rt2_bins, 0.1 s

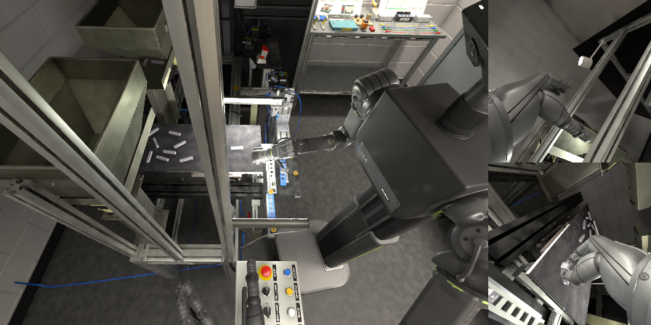R 357 -306 963, -5 -39 -92, 99 -13 0, 1, tips 13 30 104, 14 49 105, 5 37 55, -8 35 49, -18 34 44. L 548 194 1457, 15 -98 13, -88 -19 -43, 81, tips 13 10 103, 18 -89 104, 3 -89 105, -11 -90 102, -24 -88 86. Base. Camera 533 235 1793, -11 -55 -83, -99 17 2

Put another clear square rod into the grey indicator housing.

0 125 129 130 141 126 128 254 128 126 129 127 131 129 128 128 128 128 129 127 128 128 128 128 128 128 128 128 128 0 128 128 128 128 128 128 128 128 128 128 128 128 128 128 128 128 128 128
